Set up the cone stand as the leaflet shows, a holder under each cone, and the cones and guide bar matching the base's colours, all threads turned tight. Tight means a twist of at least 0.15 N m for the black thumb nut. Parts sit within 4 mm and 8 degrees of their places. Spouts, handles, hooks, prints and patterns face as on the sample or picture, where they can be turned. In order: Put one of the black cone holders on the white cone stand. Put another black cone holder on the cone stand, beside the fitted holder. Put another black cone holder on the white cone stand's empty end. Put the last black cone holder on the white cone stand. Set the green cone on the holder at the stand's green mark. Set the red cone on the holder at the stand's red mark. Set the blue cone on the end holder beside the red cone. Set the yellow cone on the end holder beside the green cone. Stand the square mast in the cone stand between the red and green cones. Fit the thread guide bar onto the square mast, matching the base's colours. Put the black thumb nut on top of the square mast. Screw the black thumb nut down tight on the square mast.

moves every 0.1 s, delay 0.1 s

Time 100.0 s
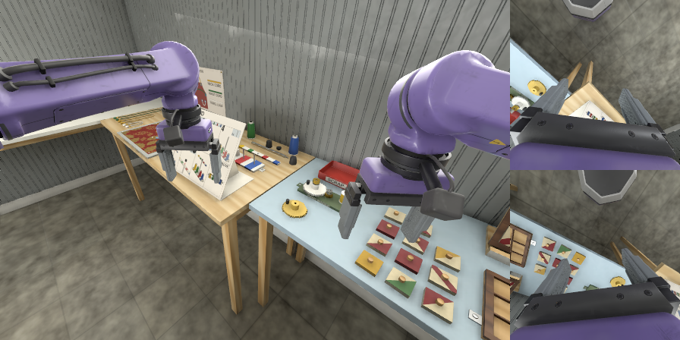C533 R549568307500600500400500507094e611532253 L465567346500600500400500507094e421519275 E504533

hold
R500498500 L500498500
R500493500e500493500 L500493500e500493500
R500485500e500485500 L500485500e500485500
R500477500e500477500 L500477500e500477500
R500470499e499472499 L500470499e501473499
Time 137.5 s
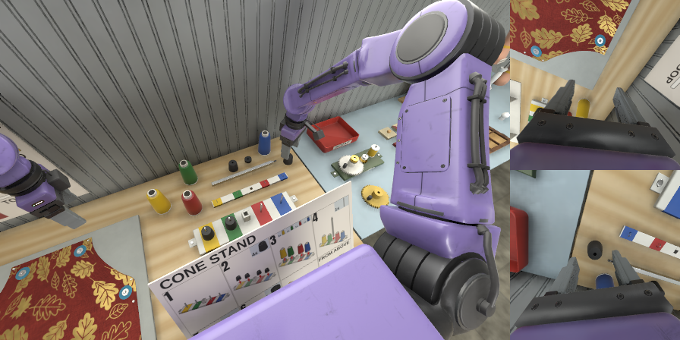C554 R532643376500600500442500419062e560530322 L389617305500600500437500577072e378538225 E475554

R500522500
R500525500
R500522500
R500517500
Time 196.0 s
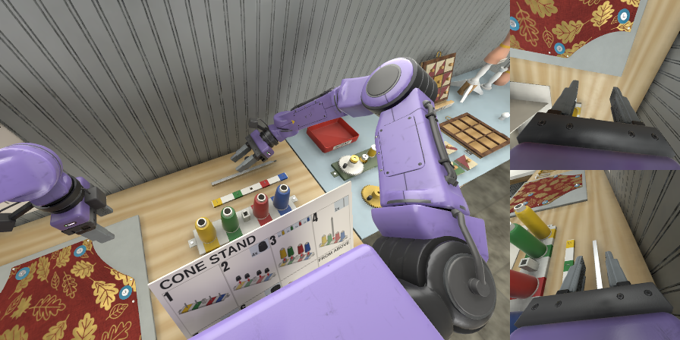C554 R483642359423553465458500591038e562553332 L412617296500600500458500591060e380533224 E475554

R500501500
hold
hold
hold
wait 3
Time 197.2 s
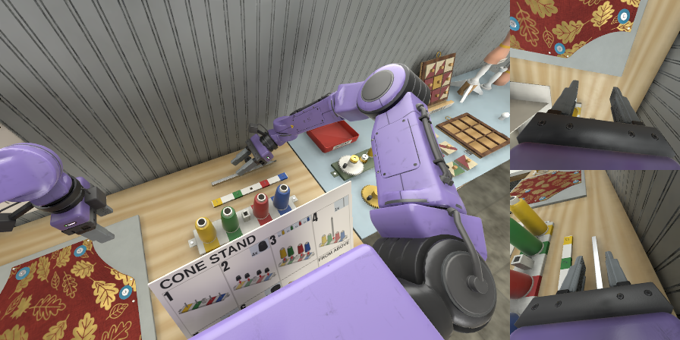C554 R483647358423553465458500591038e561557333 L412617296500600500458500591060e380533224 E475554

R500518500
R500510500
hold
hold
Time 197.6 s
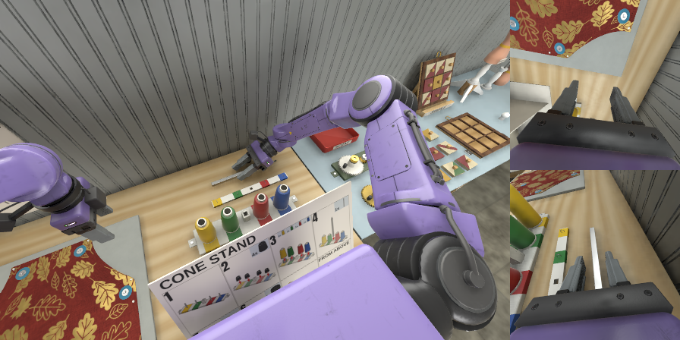C554 R483653358423553465458500591038e560561333 L412617296500600500458500591060e380533224 E475554

hold
R500500500500500500462
hold
hold
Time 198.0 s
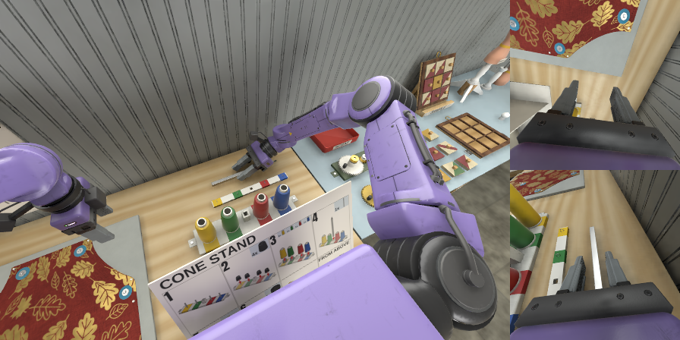C554 R483653358423553465458500591011e560561334 L412617296500600500458500591060e380533224 E475554

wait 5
R500494500
R500486500
R500472499502497501500
R500461496505494502500
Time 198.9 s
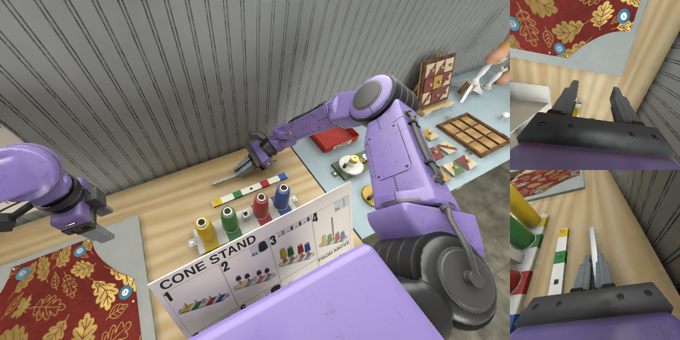C554 R483650358423553465459500591011e561558333 L412617296500600500458500591060e380533224 E475554

R501457494510489503500
R501460493513486504500
R502467492515484504500
R501474492516483505500
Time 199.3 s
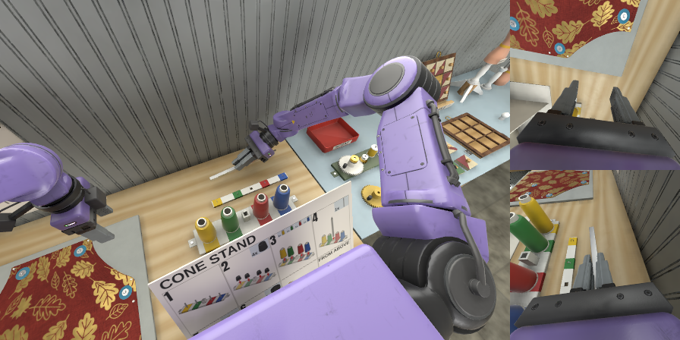C554 R483637356425555462448488584011e564549330 L412617296500600500458500591060e380533224 E475554

R501479492516482505500
R501483492516482505500
R501485492516482505500
R501487491516483505500
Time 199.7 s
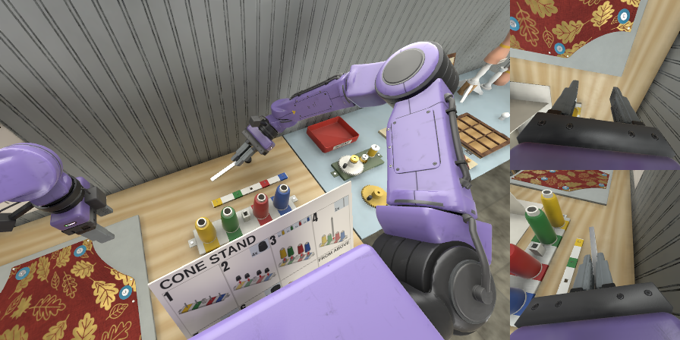C554 R484630354431558458433470568011e565544328 L412617296500600500458500591060e380533224 E475554

R501488492516483505500
R502490492516483505500
R502491492516482505500
R502492492516482505500
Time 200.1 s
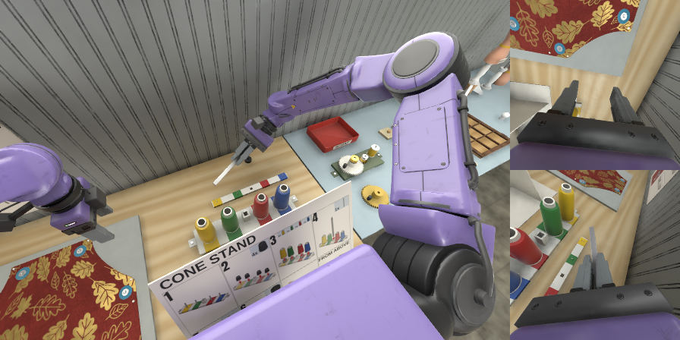C554 R484626351435562456425456549011e566541327 L412617296500600500458500591060e380533224 E475554

R502492493516483505500
R501493493516483505500
R501493493516483505500
R501494493515482505500
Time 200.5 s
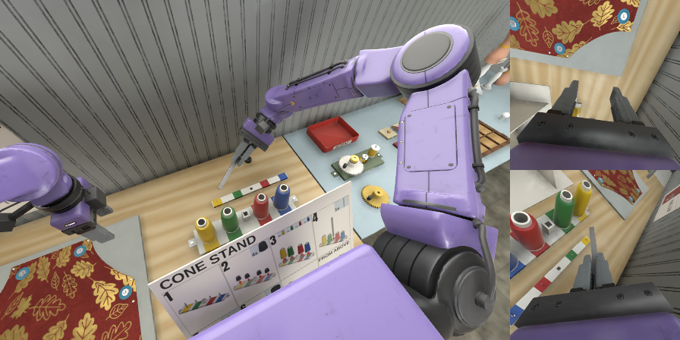C554 R485623348441568456420443520011e567538325 L412617296500600500458500591060e380533224 E475554

R502495493514481505500
R502495493513481505500
R502495492513480505500
R502494492513480506500
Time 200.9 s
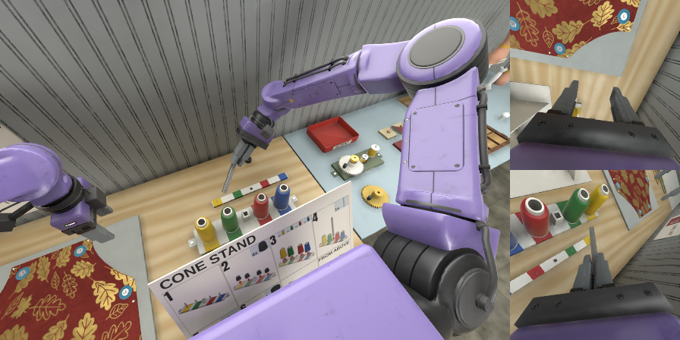C554 R485622346446571455421438496011e567536324 L412617296500600500458500591060e380533224 E475554

R502494492512480506500
R502494492512480506500
R501494492511479506500
R501494492511479506500
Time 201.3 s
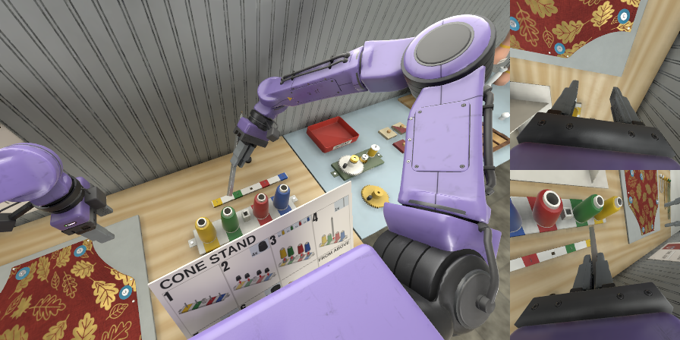C554 R486620343453575454432436465011e568535324 L412617296500600500458500591060e380533224 E475554

R502495493510479506500
R502495493510479506500
R502495492510479506500
R502494492510479506500
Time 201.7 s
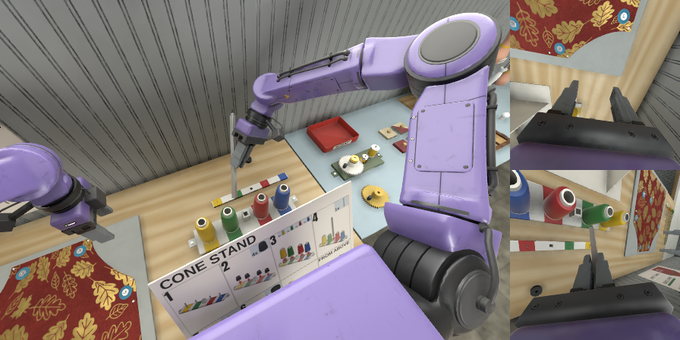C554 R486618341459578452448437442011e568535323 L412617296500600500458500591060e380533224 E475554

R501494492509479506500
R502494493508478506500
R501494493508478506500
R502494493508478507500
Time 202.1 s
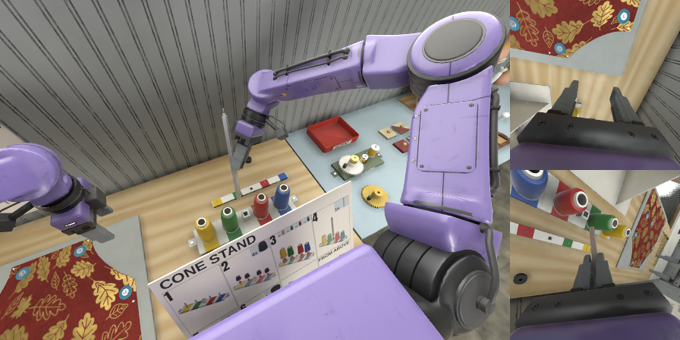C554 R487616338466580451469441425011e568534323 L412617296500600500458500591060e380533224 E475554

R502494492507478507500
R502494492507478507500
R502494492506478506500
R501494493506478506500
